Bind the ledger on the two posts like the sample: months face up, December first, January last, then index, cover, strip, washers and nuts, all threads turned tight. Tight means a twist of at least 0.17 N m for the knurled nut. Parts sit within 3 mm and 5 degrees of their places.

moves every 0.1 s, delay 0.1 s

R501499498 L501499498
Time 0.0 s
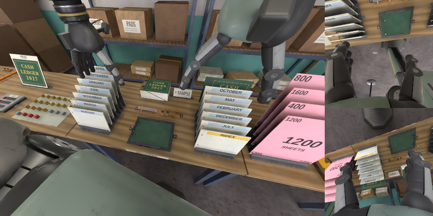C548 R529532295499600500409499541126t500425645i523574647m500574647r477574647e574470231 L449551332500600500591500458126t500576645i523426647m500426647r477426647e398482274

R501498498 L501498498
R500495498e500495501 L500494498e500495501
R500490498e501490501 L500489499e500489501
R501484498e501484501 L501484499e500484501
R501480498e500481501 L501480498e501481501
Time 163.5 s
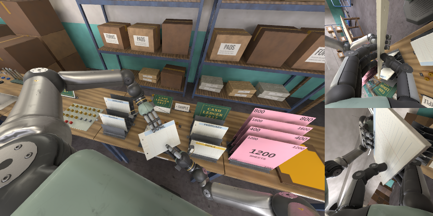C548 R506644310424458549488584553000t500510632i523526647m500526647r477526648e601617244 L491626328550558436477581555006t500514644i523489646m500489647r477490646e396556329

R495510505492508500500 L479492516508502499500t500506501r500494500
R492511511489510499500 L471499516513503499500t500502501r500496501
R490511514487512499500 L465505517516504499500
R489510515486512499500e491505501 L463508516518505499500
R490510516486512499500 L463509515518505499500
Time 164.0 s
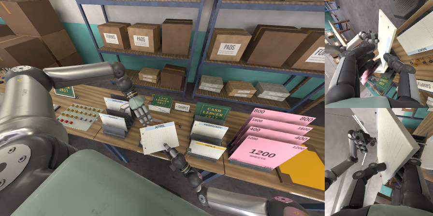C548 R502651315434470569497593538000t500508633i523526647m500526647r477526648e599620241 L476625338548570447482567572020t500520645i523483646m500482647r477482647e391552325

R490510517486513499500 L464509516518505499500
R489511517486513499500 L463509517518505499500
R489510516486512499500 L464509516518504499500
R489510517486513499500 L463509516519504499500
R489511517486513499500 L463509516519505498500
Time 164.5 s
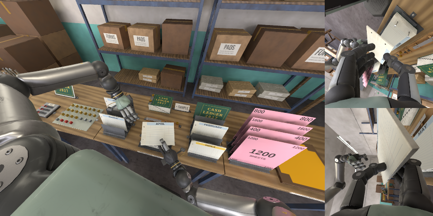C548 R497657326452491587504599512000t500509633i523526647m500526647r477526648e591625241 L455631348546583469490540591020t500520645i523483646m500482647r477482647e380552313

R489510517486513499500 L463510517518505499500
R490510517487512499500 L462511517518505500500
R491512514488510499500 L463512517517505503500
R493512511491508499500 L465513515514505505500
R496512506494505499500 L473510512510504505500
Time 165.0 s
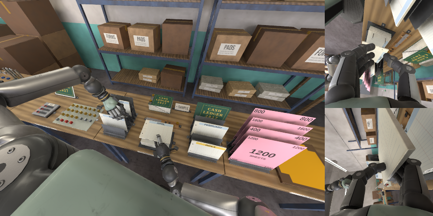C548 R492665336472514595506599487000t500508633i523526647m500526647r477525648e579630242 L435638359544590493500508600020t500520645i523483646m500482647r477482647e371554300

R500511502497503500500 L482507508507502504500
R501508499 L492503503504501503500
R501504498 L498500500
hold
R500499499
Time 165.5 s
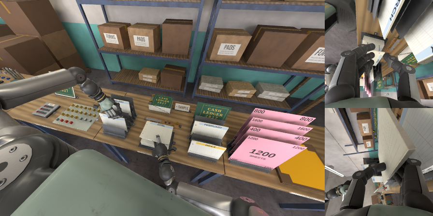C548 R492670337476518595506598483000t500508633i523526647m500526647r477526648e574631242 L428641362539592499503500600020t500520645i523483646m500482647r477482647e370554298

hold
hold
hold
hold
L501498498
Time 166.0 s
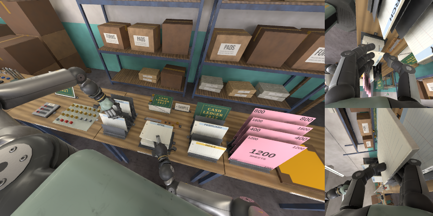C548 R491670337476518595506598483000t500508633i523526647m500526647r477525648e574631242 L428641362539592499503500600020t500520645i523483646m500482647r477482647e370554298

hold
L501498498
hold
hold
R500500498502500500500 L494501502502501502500
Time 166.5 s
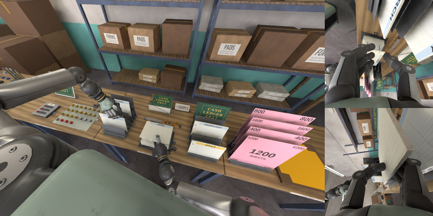C548 R491669337476518595506598483000t500508634i523525647m500525647r477525648e573631242 L428641362539592499503500600020t500520645i523483646m500482647r477482647e370554298

R500502498503499500500 L486504506505502504500
R500505497504499500500 L475508511508504506500
R500506497505499501500 L466511516511505508500
R500505497504499501500 L463513517512505509500
R501503498 L464514516512505509500
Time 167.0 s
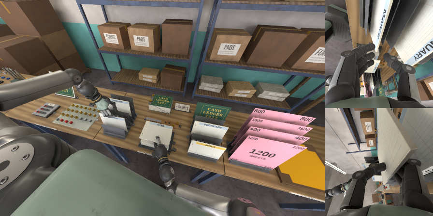C548 R491672337474512596505599489000t500508633i523526647m500526647r477525648e572632241 L415645369530595509510487599020t500520645i523483646m500482647r477482647e369554296

L473513511509504508500e499503495
R501500499e499499504 L483510507506502505500e499504498
R501499499 L492506503504501503500
L497502502
hold
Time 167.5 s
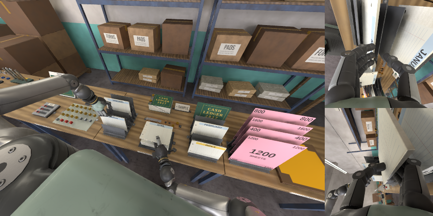C548 R491673337474512596505599489000t500507634i523525647m500525647r477525647e571632242 L404651374521596520517476596020t500520645i523483646m500482647r477482647e368555293

hold
hold
R501500499501500500500 L501504497
R501501499501500501500 L500510495
R500502499501499501500 L499516494
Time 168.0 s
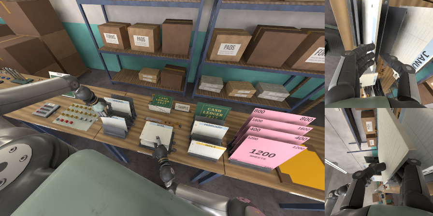C548 R491673337474511596505599490000t500508633i523525647m500525647r477525648e571632242 L404653374521596520517476596020t500520645i523483646m500482647r477482647e368555294

R500502499 L499520494
R500503499 L500520494
R500504498 L500516495
R501503498 L500510497
R501502498 L500505498
